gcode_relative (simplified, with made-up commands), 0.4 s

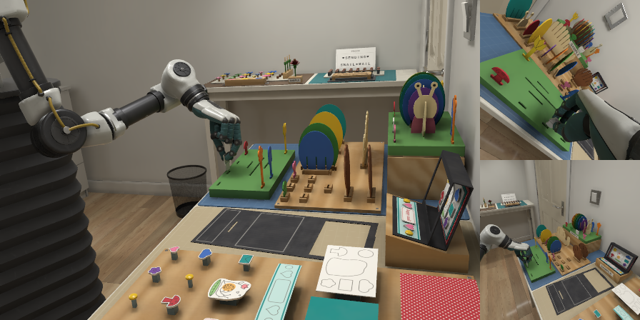R 377 -438 59, -19 -19 -96, 51 -86 7, 0, tips 15 40 124, 24 53 125, 4 52 125, -10 42 56, -22 42 51. Base. Camera -284 -1228 383, 63 71 -31, 73 -68 -9

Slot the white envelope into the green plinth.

G91 G1 X0.6 Y-0.1 Z-2.4 A0.0 B0.0 C0.0 S0.2
M100 (thumb) -1.3 -0.8 -0.7
M100 (index) -0.9 -1.0 -0.5
M100 (ring) 0.5 1.5 -1.5
